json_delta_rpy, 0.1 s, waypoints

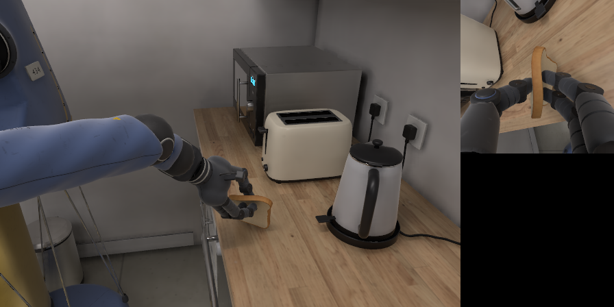R 677 -373 96, 63 36 -69, -32 -70 -64, 5, tips 0 -14 177, 15 14 178, -15 13 178. Camera 521 -1092 594, 14 88 -45, 99 -16 0

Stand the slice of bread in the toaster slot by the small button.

{"arm": {"position": {"x": 40.5, "y": 50.5, "z": 68.5}, "rotation": {"roll": -13.8, "pitch": 4.7, "yaw": 9.5}, "thumb": {"thumb_x": 0.0, "thumb_y": 0.7, "thumb_z": -0.2}, "index": {"index_x": 0.0, "index_y": -0.5, "index_z": -0.1}, "middle": {"middle_x": 0.0, "middle_y": -0.2, "middle_z": -0.3}}}
